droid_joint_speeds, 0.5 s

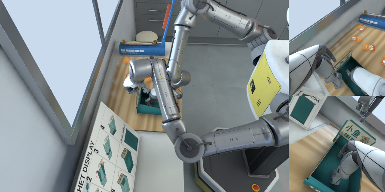R joints 118 30 -124 106 -121 45 -59, 588 -26 18, 2 5 -100, 100 0 2, 28, tips 15 20 122, 17 81 123, 7 47 80, -11 43 71. L joints 72 29 -42 93 70 -94 52, 669 -5 167, -37 -12 -92, -88 38 30, 27, tips 15 -21 122, 17 -81 123, 7 -47 80, -11 -43 72. Torso joints 585. Base. Camera 573 674 932, 7 -64 -76, -100 -8 -3

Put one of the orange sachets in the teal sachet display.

[0.41, 0.36, -0.11, 0.15, 0.47, -0.21, -0.56, 0.61, -0.004, -0.020, 0.009, -0.001, 0.016, 0.014, 0.000, 0.000, 0.000, 0.000, 0.000, 0.000, -0.17, 0.45, -0.01, 0.92, -0.18, -0.18, 0.56, 0.62, -0.004, 0.017, 0.013, 0.000, -0.016, 0.013, 0.000, 0.000, 0.000, 0.000, 0.000, 0.000, 0.002, 0.000, 0.000, 0.000]
